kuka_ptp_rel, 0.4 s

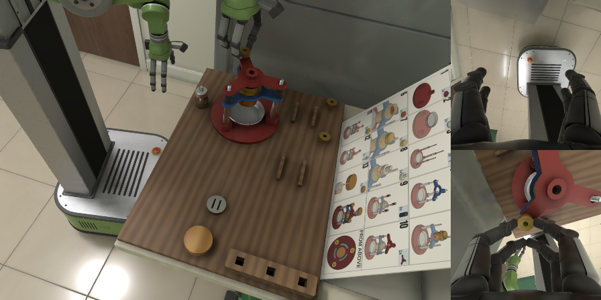R joints -17 -18 77 54 119 148 -105, 468 -79 1032, 0 0 -100, -47 -88 0, 22, tips 18 -19 147, 18 19 147, -18 6 142, -18 -6 142. L joints -16 -31 3 94 158 78 -96, 208 161 696, 0 0 -100, 0 -100 0, 126, tips 18 74 147, 18 -74 147, -18 -74 147, -18 74 147. Torso joints 828. Base. Camera 483 -732 1526, -2 58 -81, 99 11 6

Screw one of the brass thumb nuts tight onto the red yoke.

R: PTP_REL {A1 -0.39, A2 5.36, A3 -4.07, A4 -1.05, A5 -0.62, A6 1.08, A7 50.61}
R: GRIP(7.6)
R: SET_thumb({thumb_x -0.6, thumb_y -5.5, thumb_z 1.8})
R: SET_index({index_x 0.0, index_y 8.0, index_z 3.4})
R: SET_middle({middle_x 0.0, middle_y 7.8, middle_z 3.0})
R: SET_ring({ring_x 0.0, ring_y -7.7, ring_z 3.0})
L: PTP_REL {A1 0.01, A2 -0.24, A3 0.26, A4 0.21, A5 -0.10, A6 0.29, A7 -0.11}
SET_torso({t1 -1.4})
